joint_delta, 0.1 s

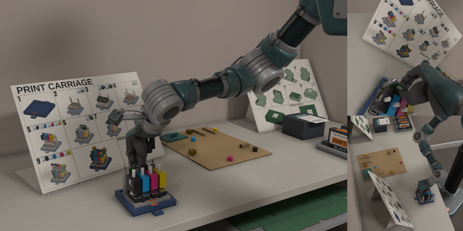R joints 37 19 -74 91 3 -95 99, 498 -30 80, 0 -4 -100, 83 -56 2, 3, tips 15 37 124, 24 55 125, 7 55 125, -10 38 59, -21 40 53. Torso joints 911. Base. Camera 53 692 445, 42 -87 -26, -90 -44 1

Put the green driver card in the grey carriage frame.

R494508510496514524498497t501509497i499497499m499496498r500500500l501500501 B500500500
